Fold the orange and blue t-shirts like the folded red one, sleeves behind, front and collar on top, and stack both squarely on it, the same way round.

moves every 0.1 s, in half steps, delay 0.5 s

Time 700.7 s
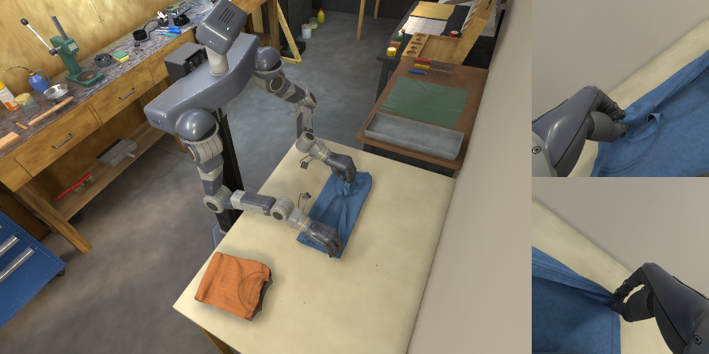C549 R538758388542587474574450455000t516535625i521550626m509551626r487547622l472550610e429748445 L561755461542587475425549545000t515461625i522447627m502452626r487453621l473451609e525729565

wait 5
R496498501503500503500t505541478i497477488 L498498502501500504500t505458477r500499500
R495498503506500507500t503529487i499490496m496495496r499507501l499506501 L497498503504500507500t503471486i498515493m502504496r500493502l498494501
R495498503506500511500t500503497i500508499m495511499r499517501l498516501 L495498503506500509500t501499497i499493500m501487500r499483502l497482501
R495496503507500513500t499484500i499520500m496522500r499525501l499523500 L495496503506500511500t500519500i499481499m501479500r499476501l499475500
R495496503509500512500t500479500i499522500m498520500r500518500l501518500 L495496503507500513500t499524500i499481499m501479500r500478499l501481499
R495496503509500512500t500480501i499521499m500515500r501509499l501511499 L493498504509500514500t499523501i499482498m502484499r501487499l501490499
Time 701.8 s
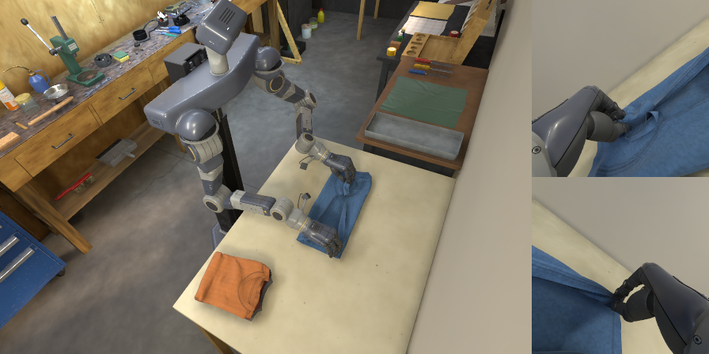C549 R538758388542587474574450455000t516535625i521550626m509551626r487547622l472550610e428748445 L561756461542587475426549545000t515461625i522447627m502452626r487453621l473451609e525729565

R493496504509500514500t500492500i500509500m500506500r501506499l502507499 L493496504509502514500t500509500i500493499r501494499l502494499
R493496504510500516500t500499500m500502500 L492496502510502516500
R493498504510500516500i500499500 L493496504510500516500t500499500m500499500
R493498504510500516500 L493498504509500514500l500499500e519494486
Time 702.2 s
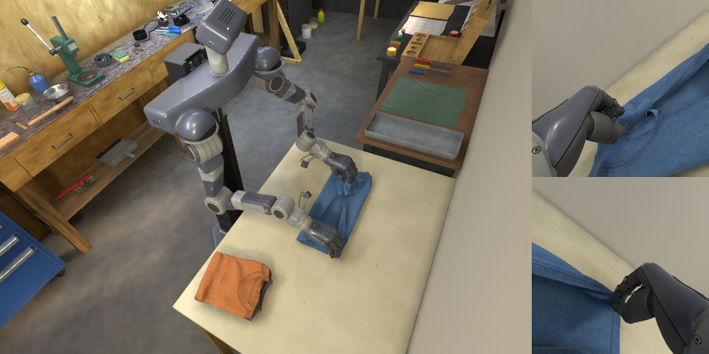C549 R537758389535591478578458453009t515536623i521558625m504561625r486563623l470564611e431748442 L560755462536591478422542547007t516462623i522440626m502440626r486438623l470435611e526729564

R493498504510500516500 L495498505509500514500
R493498504509498514500 L495498505509500514500
R495496503509500512500 L495498503507500513500
R495496503509500512500 L495498503507500513500
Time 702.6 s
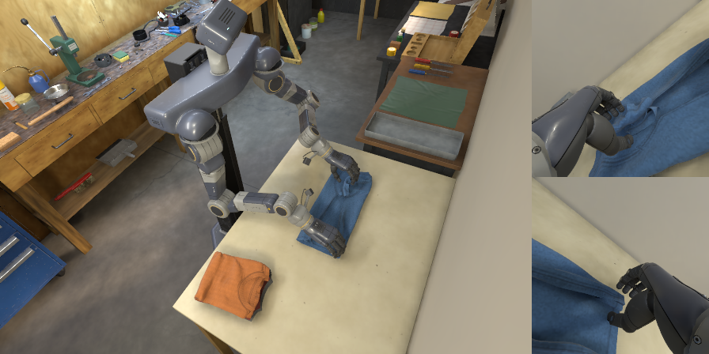C549 R535757390525596485582471450044t515517624i521576626m504576626r487575622l472577609e435748437 L558755462525596485418529550043t515483624i521424625m504425625r487425622l472423609e529728561

R495498503506500511500 L495498503506500511500
R494498501504500509500 L494498501506500509500
R496498501503500505500
L498498500
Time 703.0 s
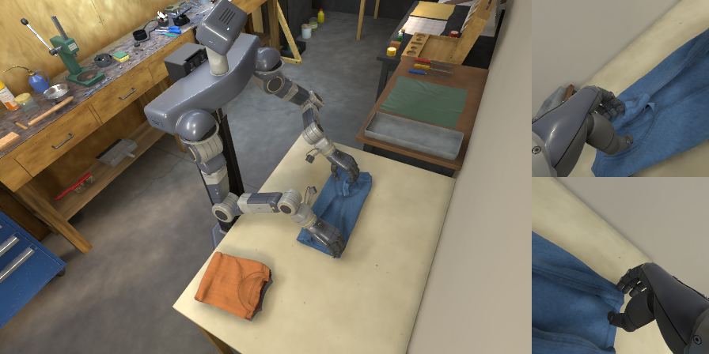C549 R533757391513599492585484449042t515518624i521575625m504576626r487576622l473577609e439747432 L557755464514599492416516552043t515482624i521424625m504425625r487424622l472422609e532727559

hold
hold
R495498503503500503500 L495498503503500505500
R489498506506500509500 L489496506506500511500
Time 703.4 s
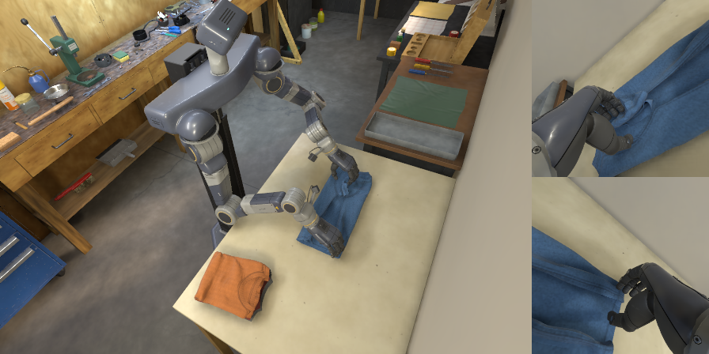C549 R532757392505600497585494448042t515518624i521575625m504576626r487576622l473577609e443746428 L555755464505600496415506552043t515482624i521424625m504425625r487424622l472422609e534727556

R485498507509500514500 L486496509509500514500
R484498510510500516500 L482498510510500516500
R482498512507500515500 L480498511509500514500
R480498512506500511500 L478498513506500511500
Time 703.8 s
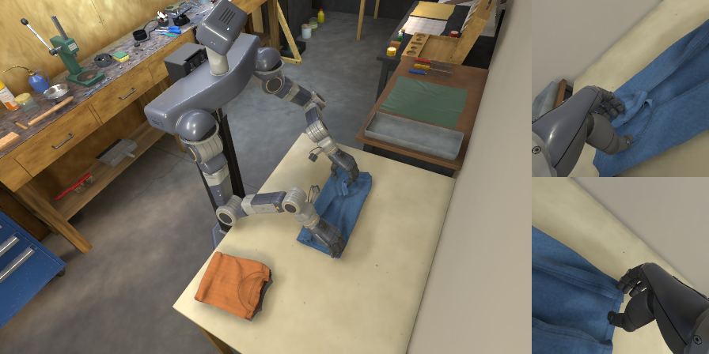C549 R532757392504600498585496448042t515518624i521575625m504576626r487576622l473577609e443746428 L555755464504600497415505552043t515482624i521424625m504425625r487424622l472422609e535726556

R478498513 L476498513504500507500
R478498511502500502500 L478498513
R480498511 L480498511
R484498510500500502500 L486500509e499496504
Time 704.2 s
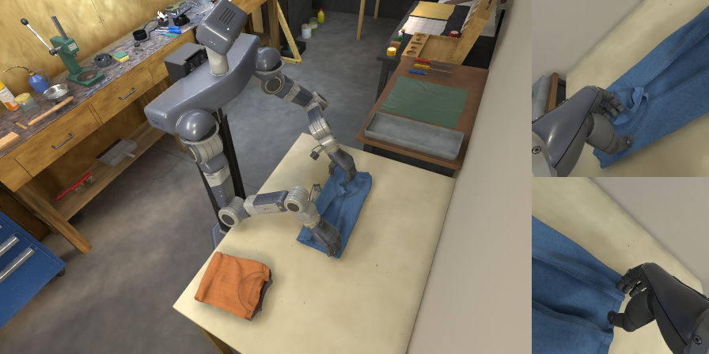C549 R529757394493600504585508448042t515518624i521575625m504576626r487576622l473577609e446745425 L552754466493600504415492552043t515482624i521424625m504425625r487424622l472422609e536726554

L491500506502500502500
hold
L498500500500500500500
R498498500
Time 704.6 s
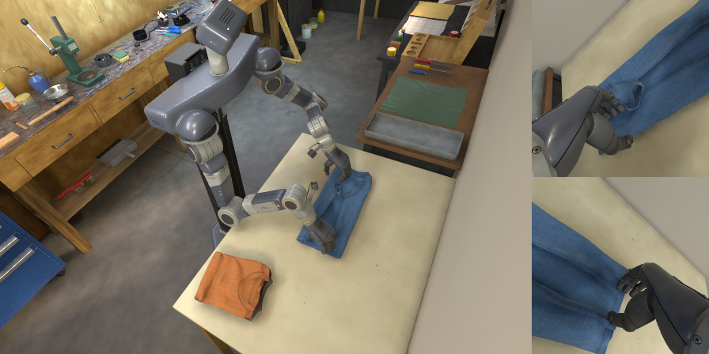C549 R524757396489599507585513448042t515518624i521575625m504576626r487576622l473577609e446745426 L547754469488599506415487552042t515482624i521424625m504425625r487424622l472422609e536726554

R496496501500498500500t500504500i500497500m500496500r500497500l500497500 L498496500t500496500i500503500m500504500r500503500l500504500
R496492501500496498500t501513498i500494499m500496499r500494500l500495500 L498490500500502498500t500495499i500502500m500501500r500505500l500505500
R498488500499494496500t502526494i500488498m500493498l500495500 L498486500497506497500t501482496i499508499m500504499l500505500
R496484501497492497500t503530490i500484496m501491497r500495500l500495500 L498482500497510497500t500497500i500501500m500501500r500503500l500503500
